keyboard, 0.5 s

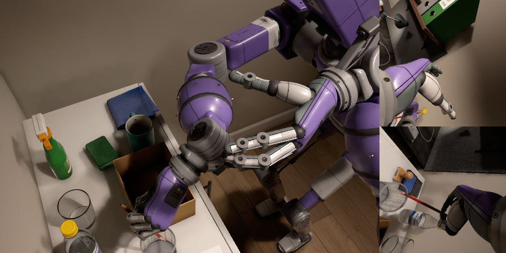R -117 662 297, -80 60 6, -8 0 -100, 0, tips 18 36 106, 19 53 107, 7 45 65, -10 42 57. L 58 349 303, -99 -1 11, 11 -13 99, 96, tips 15 12 123, 21 -106 124, 4 -106 125, -13 -107 122. Camera 1690, 0 78 62, 100 0 0

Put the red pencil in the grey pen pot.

R> d2 f23 w1
